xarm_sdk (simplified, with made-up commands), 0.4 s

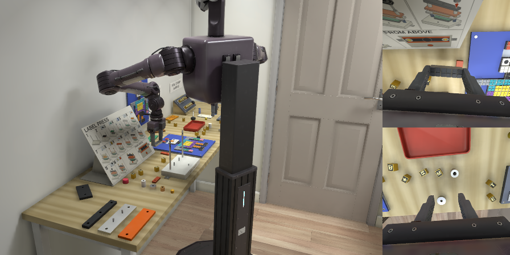R 473 -379 112, 0 0 -100, 51 -86 0, 47. L 341 140 85, 1 0 -100, 42 -91 0, 63. Base. Camera -1095 1026 766, 74 -58 -34, -61 -79 1
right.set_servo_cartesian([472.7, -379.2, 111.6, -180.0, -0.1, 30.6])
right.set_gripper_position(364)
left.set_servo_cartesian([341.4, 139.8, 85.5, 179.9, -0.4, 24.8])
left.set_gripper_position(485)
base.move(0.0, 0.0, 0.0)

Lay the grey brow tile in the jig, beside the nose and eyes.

right.set_servo_cartesian([472.8, -379.6, 111.3, -179.9, -0.1, 30.6])
left.set_servo_cartesian([401.4, 58.5, 83.7, 179.8, -0.2, 27.6])
left.set_gripper_position(416)
base.move(0.1, -0.1, 0.0)
